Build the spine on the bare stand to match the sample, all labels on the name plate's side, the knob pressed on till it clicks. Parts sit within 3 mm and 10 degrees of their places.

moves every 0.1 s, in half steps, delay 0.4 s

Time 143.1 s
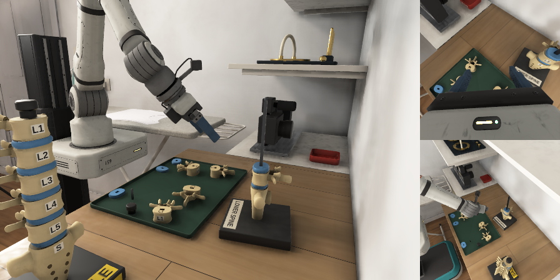C515 R502545420560575527542499409088e421442461

R464572577501452502500
R474570553502464501500
R484556530502478499500
R493538510500490500500
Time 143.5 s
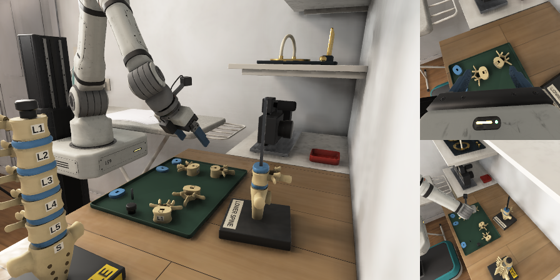C515 R491556442542575550577500436088e424443460

R499518502
hold
hold
hold
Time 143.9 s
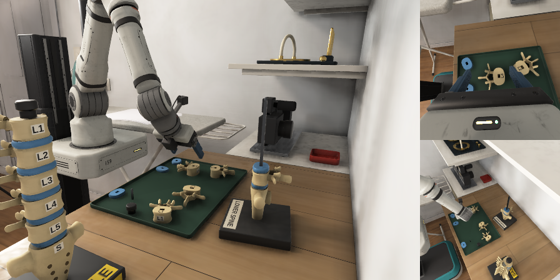C515 R486569452530575559589500455088e431448456

R499512498500504500500
R501524498500506500500
R501536498
R500540500
R500536500
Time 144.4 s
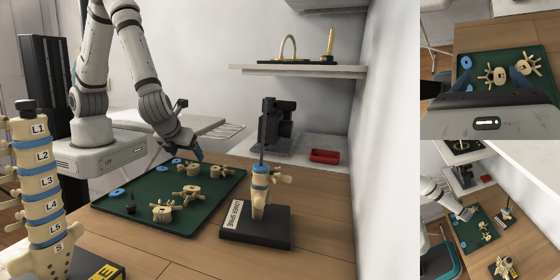C515 R486571452529575559589500455088e433449455

R500524500500500500497
R500512500
R498504501500500500497
R498500501500500500497
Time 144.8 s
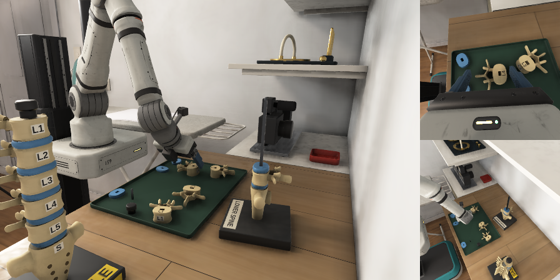C515 R486578452531575558588500453088e436453451

hold
R500500500500500500497
hold
R500500500500500500497
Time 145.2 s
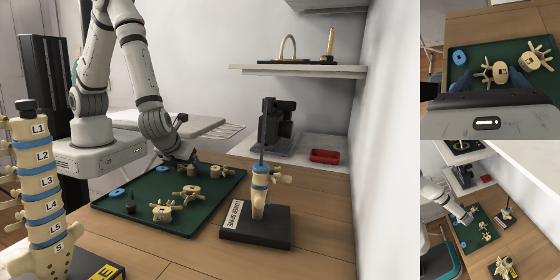C515 R486581452531575558588500453085e438455449

hold
R500498500500500500497
hold
R500500500500500500497
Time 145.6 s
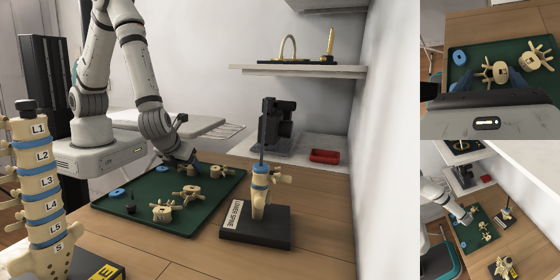C515 R486581452531575559588500453078e438455449

R500500500500500500497
R500500500500500500497
R500498500500500500497
R500500500500500500497
R500500500500500500497
R500496500500500500497
R500478500500500500497
R500456500498502499497
R506434492488516495500
R512420484477530492497
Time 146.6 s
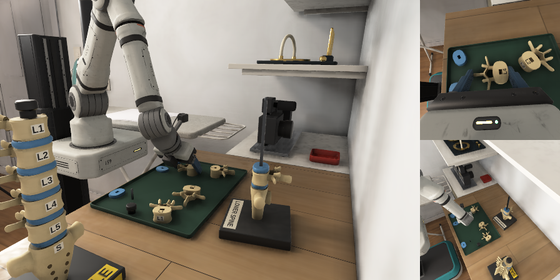C515 R486581452531575559588501453077e438455449

R521416471469540488500
R528420461467548487497
R534426451469552486497
R535428448471556486497
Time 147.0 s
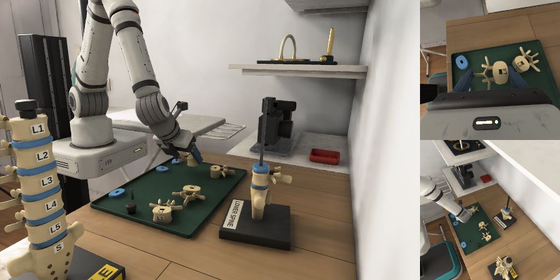C515 R488569450539579548582494444077e428445459

R534430446475558486497
R535432442477558486497
R537434439482558487497
R534438444484558488497
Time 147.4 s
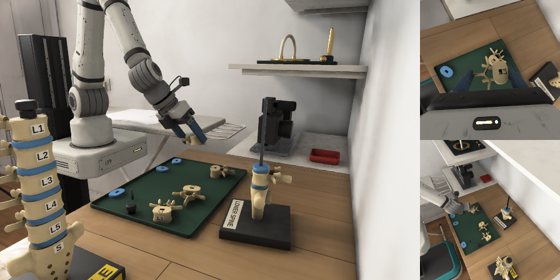C515 R494555442556581516560474424077e417438473

R527452457488546489497
R516470470494532493497
R514478475496524493500
R514476477496522493500
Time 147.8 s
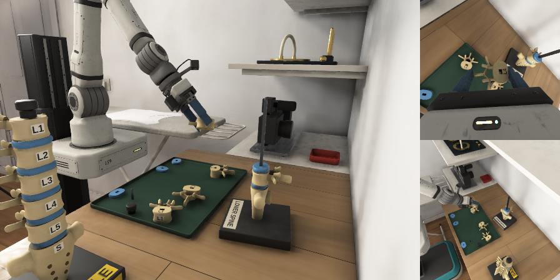C515 R501541430562575478521457412077e409434483

R513476480496522493500
R518470470497532490500
R525458455496548487497
R529452448497558484500
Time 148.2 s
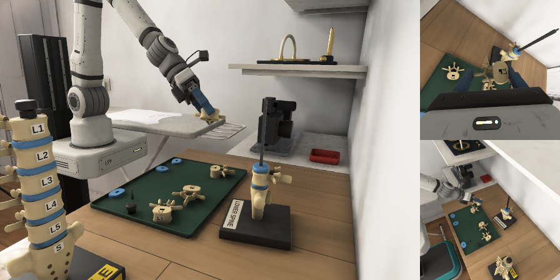C515 R505534423559570460497453412077e409434485

R530450445497560482500
R530452445499562482500
R529456448501562483500
R529460448503560482500
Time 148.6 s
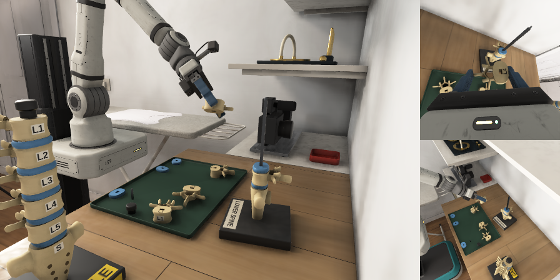C515 R510526414548564440464452420077e414435484

R529462448505560482500
R529466448507560481500
R531470449507560479500
R532472447508558477500
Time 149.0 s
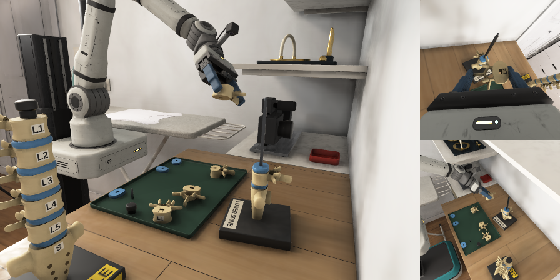C515 R516517404528560425431459441077e422437482

R534476446510556476500
R538482445512554476500
R542488444511552474500
R539496447509544474500
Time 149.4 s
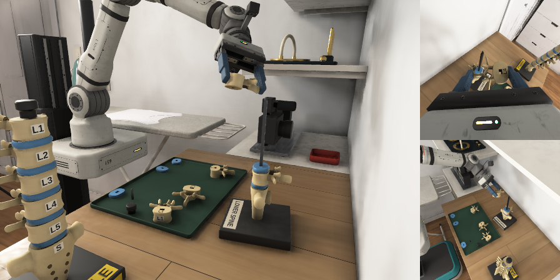C515 R522510393502562422407473476077e437444475

R533506455508534479500
R523512471506522486500
R514520483504514493500
R505514494503506495500
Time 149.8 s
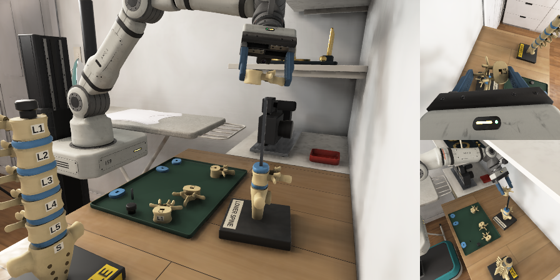C515 R532508380483571432402493517077e458462462

R499506498501502498500
R498498501500500500497
R500500500500500500497
R500500500500500500497
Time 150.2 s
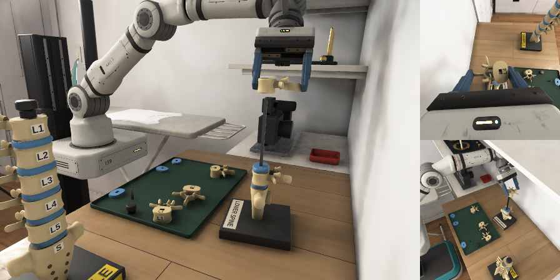C515 R535511376480575437404499528077e464471457

hold
R500498500500500500497
R500498500500500500497
R500500500500500500497
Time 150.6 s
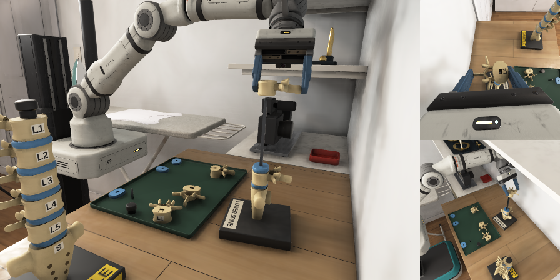C515 R535511376481576437404500529077e464472457

R498498501500500500497
hold
R500500500500500500497
R500500500500500500497
R500502500
R501504502
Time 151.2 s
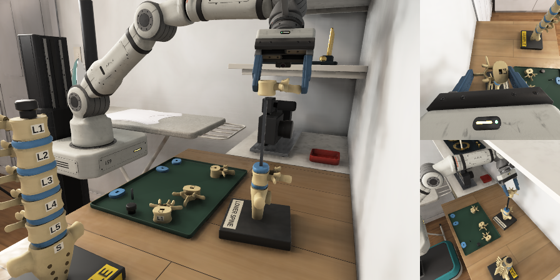C515 R535511376481576437404500529077e464472457

R501506502
R500508500
R498510501
R498510501
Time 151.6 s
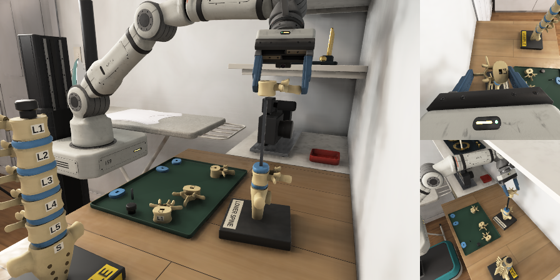C515 R535512376481576438404500529077e464472457

R500508500
R500508500
R500508500
R500508500
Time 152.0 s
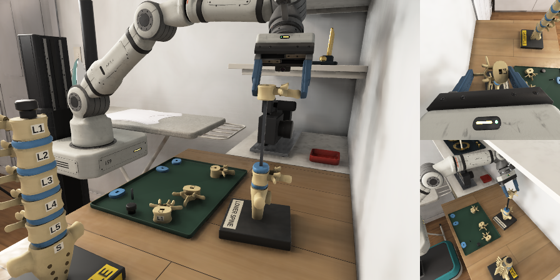C515 R535514376481576438404499529077e464472457

hold
hold
R500504500
R500526500
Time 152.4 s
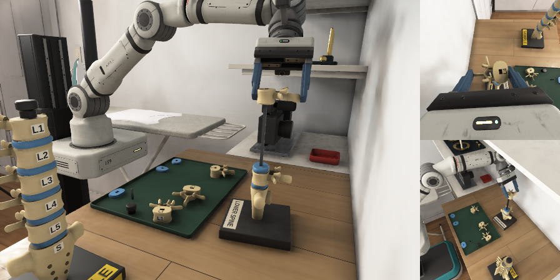C515 R535515376481576437404499529077e464472457

R500554500
R500584500
R500600500
R500600500
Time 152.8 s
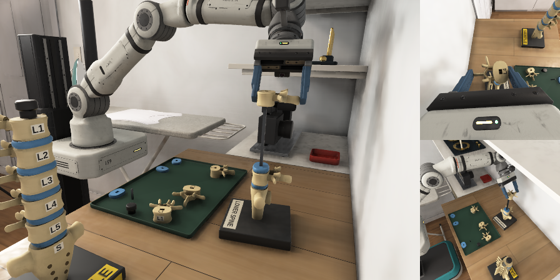C515 R535517376481576437404500529077e464472457

R500588500
R500564500
R500540500500500500511
R500518500
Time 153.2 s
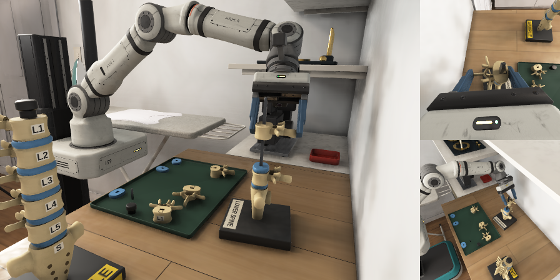C515 R535535376481576437404499529077e465473456

hold
hold
hold
hold
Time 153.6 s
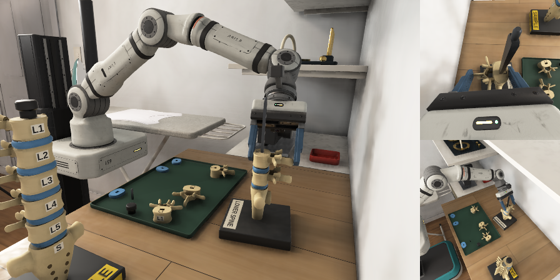C515 R535547376481575437404499529083e467476455

R504484513
R508468527500500500460
R507456540500504500460
R501456548500510500460
R480466560502522499460
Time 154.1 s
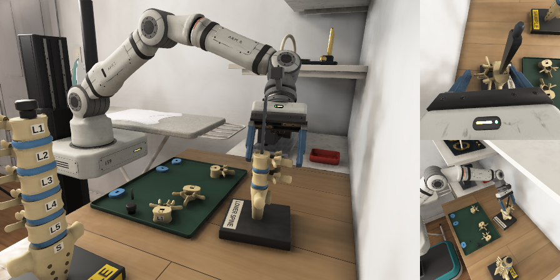C515 R535547376481576437404499529088e467477455

R455478574502534499466
R429494585502548499500
R414506590502556499500
R409514589504562499500
